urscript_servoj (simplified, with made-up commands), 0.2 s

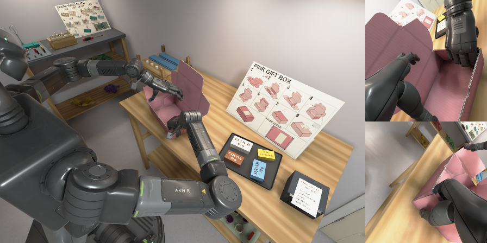R joints 57 45 -64 105 77 -60 -32, 459 -110 844, 14 -3 -99, 19 98 0, 4, tips 15 41 124, 20 62 125, 3 59 125, -13 57 121, -27 59 109. L joints 84 33 -83 93 82 -46 -5, 540 14 944, 13 -12 -98, -45 88 -16, 96, tips 15 37 107, 21 -130 107, 4 -130 108, -13 -131 104, -30 -124 85. Torso joints 276. Base. Camera 12 -473 1530, 56 41 -72, 58 -81 0
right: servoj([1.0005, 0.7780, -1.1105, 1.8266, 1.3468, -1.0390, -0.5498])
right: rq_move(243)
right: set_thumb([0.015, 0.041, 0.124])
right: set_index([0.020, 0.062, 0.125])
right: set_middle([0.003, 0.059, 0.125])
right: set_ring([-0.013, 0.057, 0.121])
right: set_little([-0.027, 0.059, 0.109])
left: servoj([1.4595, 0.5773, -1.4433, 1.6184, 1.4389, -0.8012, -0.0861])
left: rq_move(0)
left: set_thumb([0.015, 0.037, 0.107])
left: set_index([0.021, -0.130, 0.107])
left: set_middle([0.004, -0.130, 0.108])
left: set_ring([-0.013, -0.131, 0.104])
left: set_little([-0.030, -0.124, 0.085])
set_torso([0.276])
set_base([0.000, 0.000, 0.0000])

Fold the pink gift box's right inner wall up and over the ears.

right: servoj([1.0005, 0.7777, -1.1111, 1.8262, 1.3460, -1.0394, -0.5491])
right: rq_move(255)
right: set_thumb([0.017, 0.053, 0.119])
right: set_index([0.020, 0.056, 0.123])
right: set_middle([0.004, 0.056, 0.123])
right: set_ring([-0.012, 0.055, 0.120])
left: servoj([1.4534, 0.6285, -1.4621, 1.6894, 1.2599, -0.7957, 0.1912])
left: set_little([-0.030, -0.125, 0.083])
